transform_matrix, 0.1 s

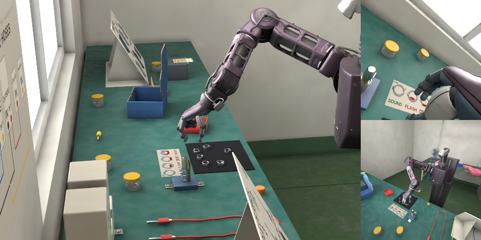R 538 -34 116, 0 0 -100, 100 -7 0, 31, tips 13 18 105, 20 61 106, 5 61 106, -8 34 55, -18 33 50. Base. Camera 332 1583 819, 14 -92 -37, -99 -14 -2
matrix: 0.068 0.998 0.002 0.538 0.998 -0.068 0.002 -0.034 0.002 0.002 -1.000 0.116; gripper: 0.031; thumb: 0.013 0.018 0.105; index: 0.020 0.061 0.106; middle: 0.005 0.061 0.106; ring: -0.008 0.034 0.055; little: -0.018 0.033 0.050
base: 0.000 0.000 0.000

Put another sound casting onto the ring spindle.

matrix: -0.277 0.961 0.000 0.533 0.961 0.277 0.004 -0.071 0.004 0.001 -1.000 0.107; ring: -0.008 0.033 0.055; little: -0.017 0.033 0.050
